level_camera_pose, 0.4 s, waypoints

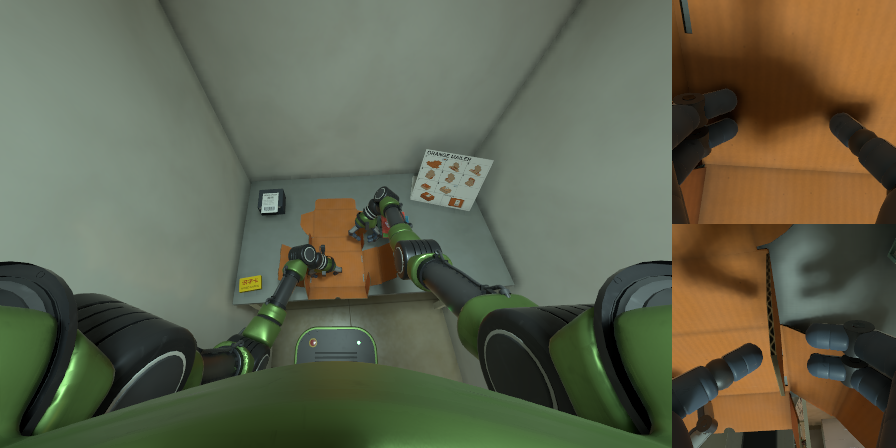R 126 911 440, 1 94 -34, 100 0 2, 28, tips 0 -23 129, 12 22 130, -12 22 130. L -46 949 300, 0 100 3, 100 0 1, 66, tips 0 42 141, 12 -41 142, -12 -41 142. Base. Head 0 60. Camera 1744, 0 87 50, 100 0 0
R531728360501594466600500502028t500500500i500500500m500500500 L488737325500600503600500501066t500500500i500500500m500500500 B500500500 E500500

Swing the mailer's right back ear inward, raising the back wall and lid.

R531728360501594466600500502015t500508500i500493500m500494500 L488739325500600503600500501069t500503501m500499501
